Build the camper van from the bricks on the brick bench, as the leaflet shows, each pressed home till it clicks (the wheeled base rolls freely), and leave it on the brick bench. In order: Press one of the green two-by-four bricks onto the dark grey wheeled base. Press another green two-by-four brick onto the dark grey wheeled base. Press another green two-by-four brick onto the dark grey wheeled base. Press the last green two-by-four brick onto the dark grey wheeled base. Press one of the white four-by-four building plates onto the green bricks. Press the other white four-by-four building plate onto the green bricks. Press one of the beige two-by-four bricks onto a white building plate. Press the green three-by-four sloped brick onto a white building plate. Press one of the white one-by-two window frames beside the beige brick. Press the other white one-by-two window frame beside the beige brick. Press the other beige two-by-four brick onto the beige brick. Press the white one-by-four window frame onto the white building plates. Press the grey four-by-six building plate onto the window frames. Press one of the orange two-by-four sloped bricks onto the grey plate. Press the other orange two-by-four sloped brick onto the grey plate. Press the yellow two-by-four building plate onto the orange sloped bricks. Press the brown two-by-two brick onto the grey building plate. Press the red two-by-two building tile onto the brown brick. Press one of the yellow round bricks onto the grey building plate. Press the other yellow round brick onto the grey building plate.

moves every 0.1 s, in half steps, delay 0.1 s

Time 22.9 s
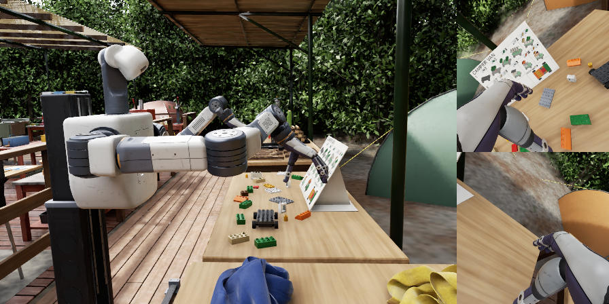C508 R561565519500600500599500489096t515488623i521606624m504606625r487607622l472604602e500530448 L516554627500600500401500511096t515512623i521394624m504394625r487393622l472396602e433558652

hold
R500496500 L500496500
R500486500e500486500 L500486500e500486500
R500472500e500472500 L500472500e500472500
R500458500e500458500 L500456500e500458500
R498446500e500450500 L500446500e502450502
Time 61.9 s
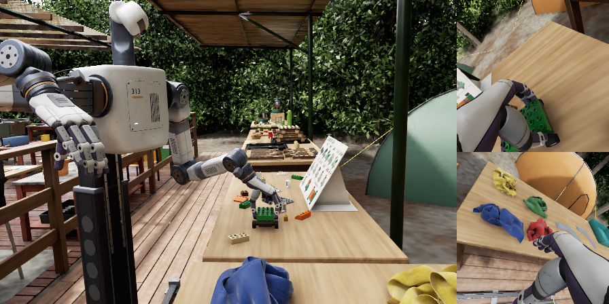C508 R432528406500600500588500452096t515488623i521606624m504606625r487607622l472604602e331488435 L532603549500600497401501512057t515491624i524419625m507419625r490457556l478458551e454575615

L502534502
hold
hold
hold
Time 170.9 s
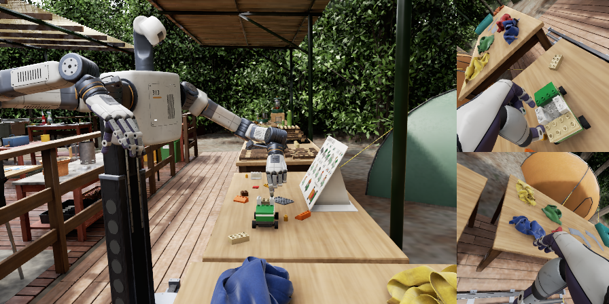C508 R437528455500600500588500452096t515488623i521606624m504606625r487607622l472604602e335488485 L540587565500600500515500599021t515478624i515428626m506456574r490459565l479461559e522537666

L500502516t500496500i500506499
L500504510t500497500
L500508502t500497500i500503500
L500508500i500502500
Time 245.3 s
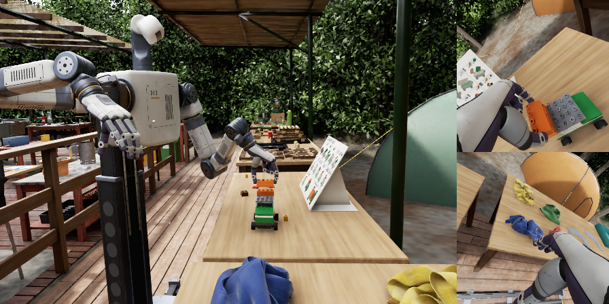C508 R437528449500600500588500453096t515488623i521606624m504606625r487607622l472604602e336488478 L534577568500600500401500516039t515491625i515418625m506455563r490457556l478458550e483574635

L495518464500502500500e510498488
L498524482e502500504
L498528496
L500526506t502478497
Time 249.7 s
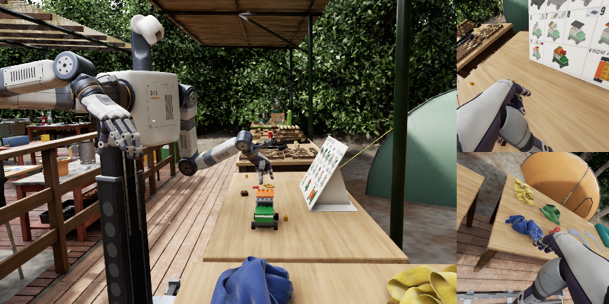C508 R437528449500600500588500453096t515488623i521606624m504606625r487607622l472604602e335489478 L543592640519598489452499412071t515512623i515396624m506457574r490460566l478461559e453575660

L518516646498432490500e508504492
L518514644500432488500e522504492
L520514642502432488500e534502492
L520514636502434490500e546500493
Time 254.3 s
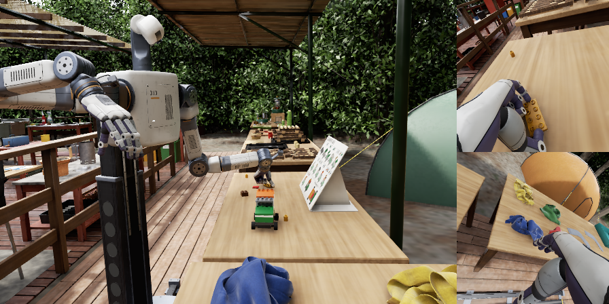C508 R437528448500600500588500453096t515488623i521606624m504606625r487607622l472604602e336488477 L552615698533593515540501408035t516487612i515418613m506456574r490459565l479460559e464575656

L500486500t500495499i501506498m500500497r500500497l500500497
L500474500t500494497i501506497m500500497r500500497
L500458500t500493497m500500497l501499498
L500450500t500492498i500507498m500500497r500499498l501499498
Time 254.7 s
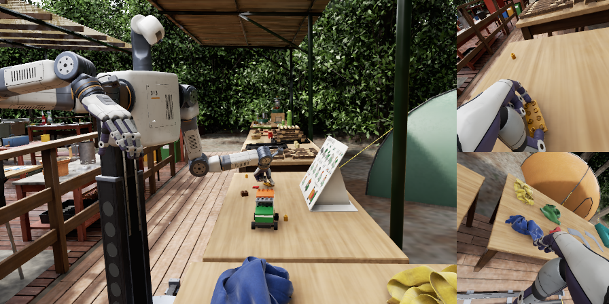C508 R437528449500600500588500453096t515488623i521606624m504606625r487607622l472604602e336489478 L552612698533593515540501408035t515487612i515419613m506456570r490460562l478460556e464575657

L500450500i500508499m500500497r499499498l500499498
L502458500t500491498i501510498m500500497r499499498l500500498
L502468500e506496510
L500480500t501489499i502511498m500500497r500499498l500499498
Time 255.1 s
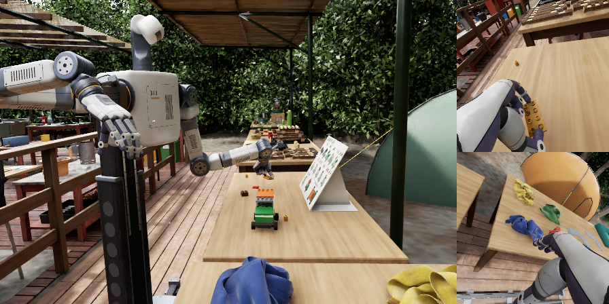C508 R437528449500600500588500453096t515488623i521606624m504606625r487607622l472604602e336488478 L552603697533593515540501408035t515487612i515419613m506456566r490459559l478459554e465575657

hold
L500498500
Lt500489498m500499499r500499498l500500498
hold
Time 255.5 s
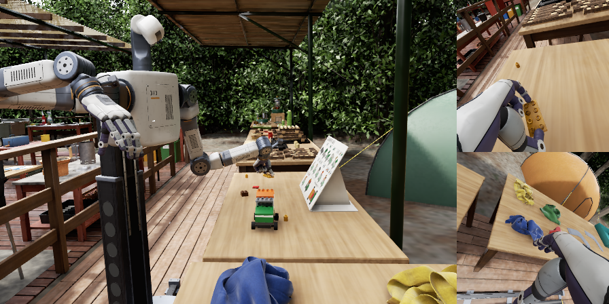C508 R437528449500600500588500453096t515488623i521606624m504606625r487607622l472604602e336489478 L552601697533593515540501408035t516487612i515419613m506456564r490458558l478458552e465574659

L500500496
L496496480500510500500
L493490458500522500500
L487484426500538500500
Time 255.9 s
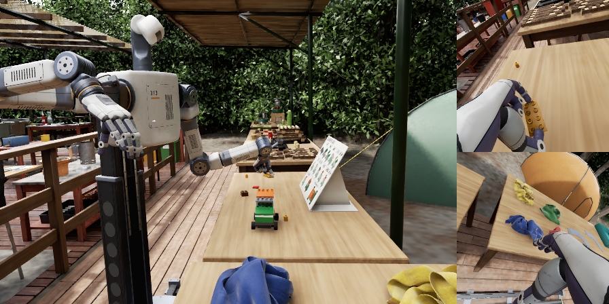C508 R437528449500600500588500453096t515488623i521606624m504606625r487607622l472604602e335489478 L552600695533593514537501407035t515487612i516419613m506455563r490457556l478459551e465575658

L485478400500550500500e440504505
L480476378500560500500e434500511
L482474370500566500500e438494517
L482474366498568500500e446492517
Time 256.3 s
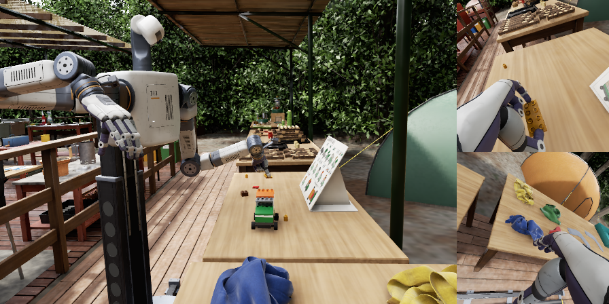C508 R437528449500600500588500453096t515488623i521606624m504606625r487607622l472604602e336489477 L549596675536593502504501400035t515487612i516419613m506455563r490457556l478459551e454575659

L482474366498570500500e458490521
L482474364498570500500e472490522
L482472366500568500500e486490524
L484472364500568500500e500492522
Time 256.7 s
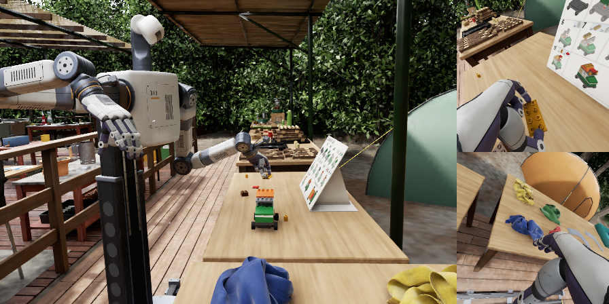C508 R437528449500600500588500453096t515488623i521606624m504606625r487607622l472604602e336488477 L545591649533593486459501409035t515487612i516419613m506455563r490457556l478459551e446574662

L484474366498570500500e514492522
L484474364498570500500e528496518
L484472366498568500500e542496513
L486472364498568500500e556498503
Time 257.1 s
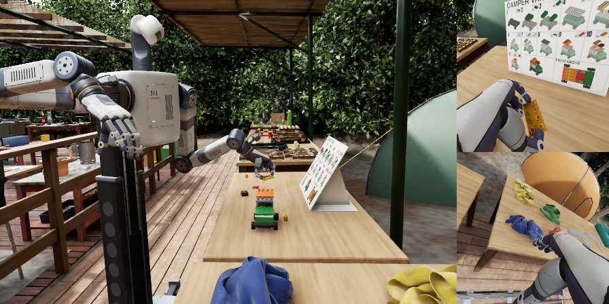C508 R437528449500600500588500453096t515488623i521606624m504606625r487607622l472604602e336489477 L542586622523593473423501436035t515487612i516419613m506455563r490457556l478459551e448572666

L486472364500570500500e568500497
L486472362500570500500e578502485
L486472364498568500500e584502475
L488478370498564502500e584500467
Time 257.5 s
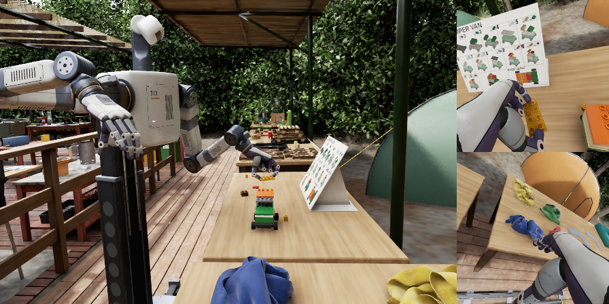C508 R437528449500600500588500453096t515488623i521606624m504606625r487607622l472604602e336489477 L538581596509594466403501476035t515487612i516419613m506455563r490457556l478459551e460573665

L490482380498560502500
L493490410500546500500
L495494438500532500500
L498498466498518500500
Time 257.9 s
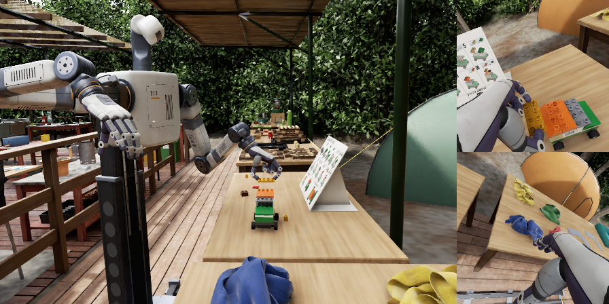C508 R437528449500600500588500453096t515488623i521606624m504606625r487607622l472604602e336489477 L536578575496594465401500512035t515487612i516419613m506455563r490457556l478459551e474573659

hold
hold
hold
hold
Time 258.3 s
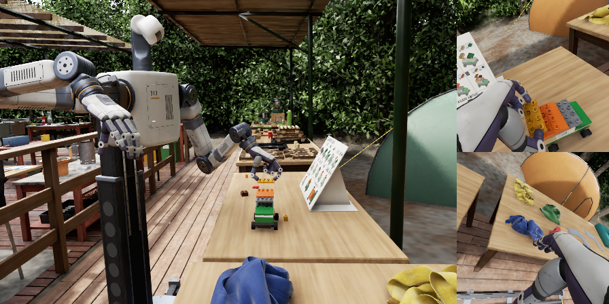C508 R437528449500600500588500453096t515488623i521606624m504606625r487607622l472604602e336489477 L535578572494593465402500518035t515487612i516419613m506455563r490457556l478459551e477572657

L498508486500498500500
L494514472
L492520466500496500500
L494518472
L496520482498498500500
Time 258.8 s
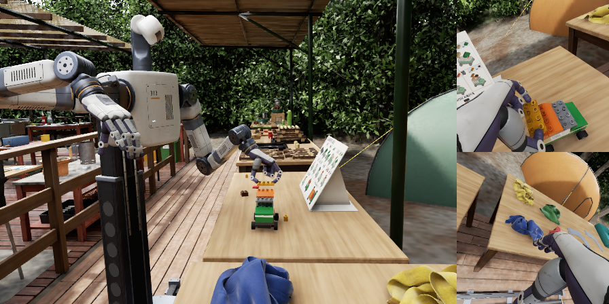C508 R437528449500600500588500453096t515488623i521606624m504606625r487607622l472604602e336489477 L534580568494593465401500516035t515487612i516419613m506455563r490457556l478459551e476574654

L498518492
L500516500
L500510500
hold
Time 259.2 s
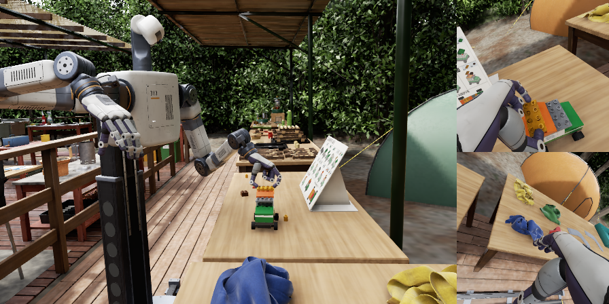C508 R437528449500600500588500453096t515488623i521606624m504606625r487607622l472604602e336489477 L534583566495593464401500515035t515487612i516419613m506455563r490457556l478459551e474575652

hold
hold
hold
hold
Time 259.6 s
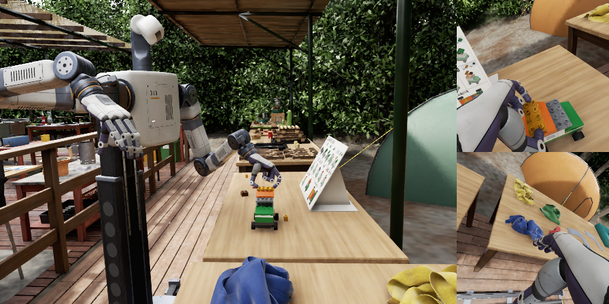C508 R437528449500600500588500453096t515488623i521606624m504606625r487607622l472604602e336489477 L534583566495593464401500515035t516487612i516419613m506455563r490457556l478459551e474575652

L500500500
L500496500
hold
L498498500500502498500
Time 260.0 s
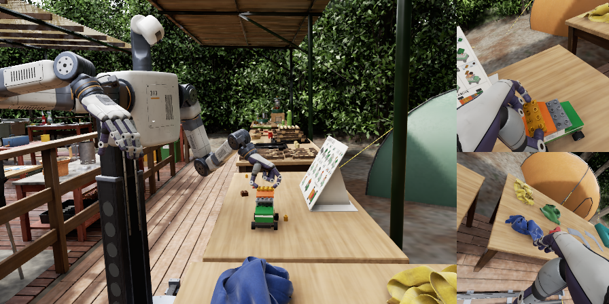C508 R437528449500600500588500453096t515488623i521606624m504606625r487607622l472604602e336489477 L534583566495593464401500515035t515487612i516419613m506455563r490457556l478459551e474575652

L498502500t501489498m500499499
L498506500
L500506500
hold
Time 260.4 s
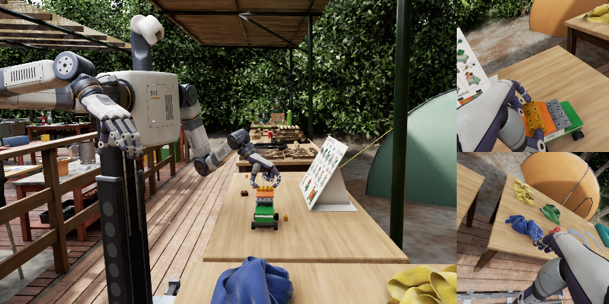C508 R437528449500600500588500453096t515488623i521606624m504606625r487607622l472604602e336489477 L534583566495593464401501516035t516487612i516419613m506455563r490457556l478459551e474575653

hold
L500504500t501481496i502519495m500501501r500500501l501500501
L500506500t503472492i504528490
L500510500t503469491i504530489
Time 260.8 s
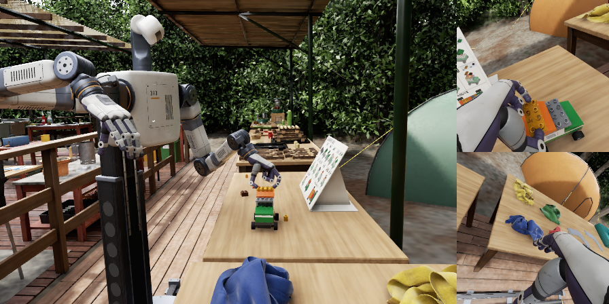C508 R437528449500600500588500453096t515488623i521606624m504606625r487607622l472604602e336489477 L534584565495593464401501516035t516487612i516419613m506455563r490457556l478459551e474575653

L500516500r500500499
L500520500t502469490l500500499
L500526502m500500499
L502532502
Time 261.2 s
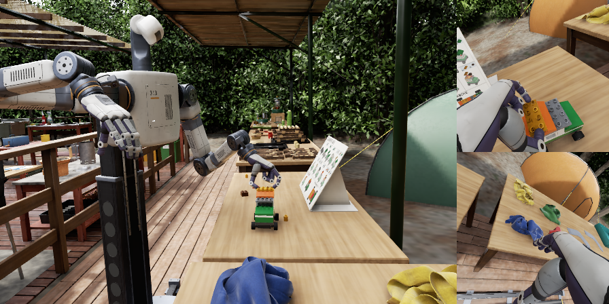C508 R437528449500600500588500453096t515488623i521606624m504606625r487607622l472604602e336489477 L534584565496593463401502517035t516487612i515419613m506455563r490457556l478459551e473574653

L502534502
L500534502
L500538502
L502540502
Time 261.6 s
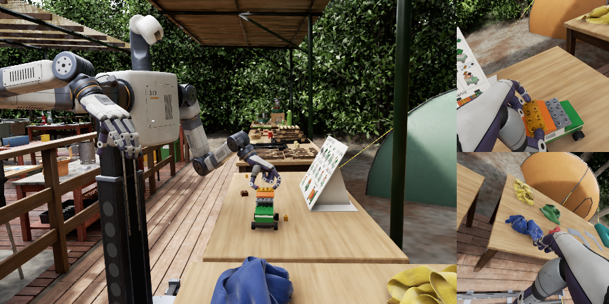C508 R437528449500600500588500453096t515488623i521606624m504606625r487607622l472604602e335488478 L534585565496593463402503517035t517487612i515419613m506455562r490457556l478459551e473574654

hold
hold
hold
hold
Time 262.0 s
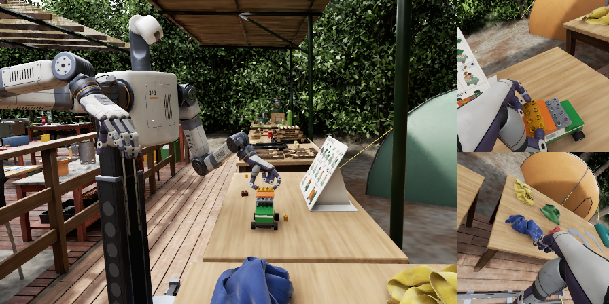C508 R436528449500600500588500453096t515488623i521606624m504606625r487607622l472604602e335489478 L534585565497593462402504517035t518488611i516419612m506455562r490457556l478459551e472574654

hold
hold
hold
hold
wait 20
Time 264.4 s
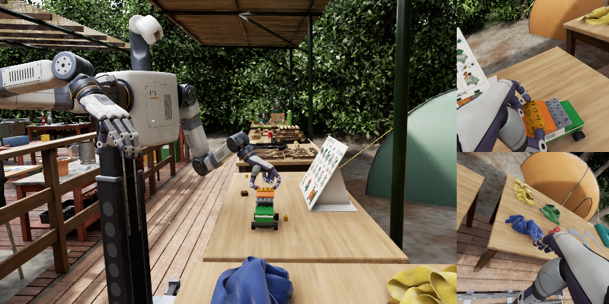C508 R436527449500600500588500453096t515488623i521606624m504606625r487607622l472604602e336489477 L534585565497593462402504517035t518488611i516419612m506455562r490457556l478459551e472574654

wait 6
L500534500t500470493i504529490
L500518500t500485498i502515497
L500500500t500500501i500500501
L500496500t500502503i500498504
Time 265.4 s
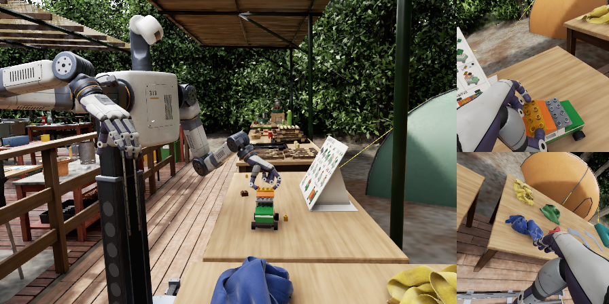C508 R437528449500600500588500453096t515488623i521606624m504606625r487607622l472604602e336489477 L534585566496593463401503517035t518488612i516419612m506455562r490457556l478459551e473575654

L500492498t501504507i500497507
L498478500t501509511i500488512m500501503r500501502l500501502
L498462502t498522509i500480508m500501507r500501504l500501503
L498458516502498500500m500501509r500503505l501502506
